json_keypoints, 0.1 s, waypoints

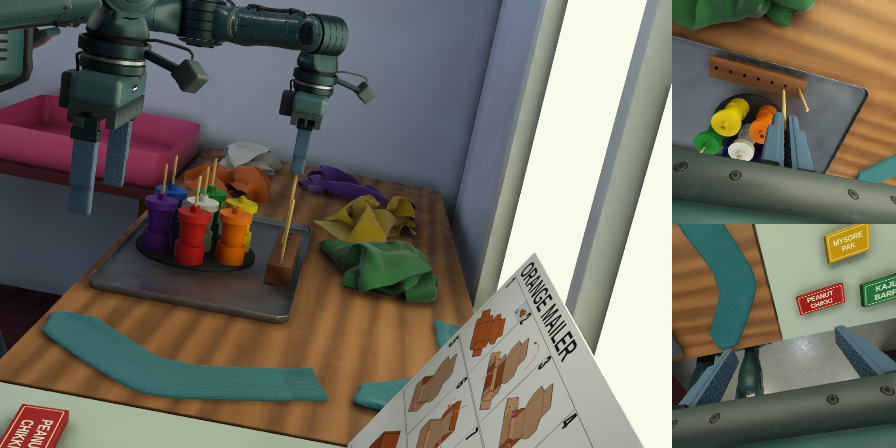R 378 -381 1033, 0 0 -100, 0 -100 0, 110. L 556 144 978, -2 2 -100, 1 -100 -2, 4. Base. Camera 610 -1281 1292, 2 96 -27, 98 4 18
{"right": {"points": [378.1, -380.9, 1152.6, 378.1, -315.9, 1032.6, 378.0, -445.9, 1032.6]}, "left": {"points": [557.5, 141.4, 1097.8, 555.7, 132.3, 977.6, 555.4, 155.8, 978.1]}, "base": [0.0, 0.0, 0.000]}

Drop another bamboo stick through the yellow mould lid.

{"right": {"points": [378.6, -380.7, 1152.9, 378.7, -315.7, 1032.9, 378.6, -445.7, 1032.9]}, "left": {"points": [532.2, 170.0, 1128.6, 530.1, 162.8, 1008.4, 529.9, 182.8, 1008.9]}, "base": [-0.1, 0.0, 0.000]}
